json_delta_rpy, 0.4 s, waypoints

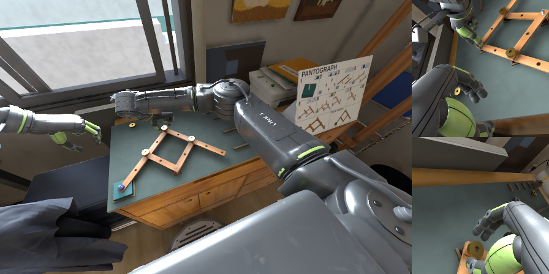R 556 -6 60, 1 0 -100, 63 -78 1, 33, tips 15 23 124, 24 71 125, 6 71 126, -10 40 62, -22 41 55. L 488 243 134, 0 0 -100, -34 94 -1, 36, tips 14 -22 124, 23 -73 126, 6 -72 125, -10 -40 66, -21 -39 60. Base. Head -21 51. Camera 94 -25 508, 58 -23 -78, -36 -93 0

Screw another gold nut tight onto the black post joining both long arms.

{"right": {"position": {"x": -1.4, "y": 1.9, "z": -1.8}, "rotation": {"roll": -0.1, "pitch": 0.4, "yaw": 47.7}, "grip": 0.34, "thumb": {"thumb_x": -0.1, "thumb_y": 0.4, "thumb_z": 0.0}, "index": {"index_x": 0.0, "index_y": 0.1, "index_z": 0.0}, "middle": {"middle_x": -0.1, "middle_y": -0.2, "middle_z": 0.0}, "ring": {"ring_x": 0.0, "ring_y": -0.1, "ring_z": 3.4}, "little": {"little_x": 1.0, "little_y": -1.0, "little_z": 4.0}}, "left": {"position": {"x": -0.2, "y": 0.5, "z": -1.5}, "rotation": {"roll": 0.1, "pitch": 0.1, "yaw": 0.0}, "thumb": {"thumb_x": 0.1, "thumb_y": 0.1, "thumb_z": 0.0}, "index": {"index_x": 0.0, "index_y": -0.1, "index_z": 0.0}, "middle": {"middle_x": 0.0, "middle_y": -0.1, "middle_z": 0.0}, "ring": {"ring_x": 0.0, "ring_y": -0.1, "ring_z": 0.0}, "little": {"little_x": 0.3, "little_y": 0.1, "little_z": 0.0}}, "head": {"pan": 0.1, "tilt": 0.0}}
